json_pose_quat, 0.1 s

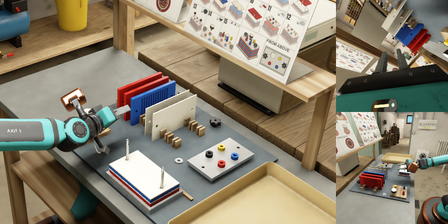R 618 -9 162, 98 13 -16, -21 62 -76, 26. Base. Camera -331 -1087 1146, 60 56 -56, 71 -71 5
{"arm": {"position": [0.618, -0.009, 0.162], "rotation": [0.604, -0.369, 0.666, -0.235], "gripper": 0.026}, "base": [0.000, 0.000, 0.000]}

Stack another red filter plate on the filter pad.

{"arm": {"position": [0.678, 0.037, 0.164], "rotation": [0.563, -0.273, 0.765, -0.154]}}
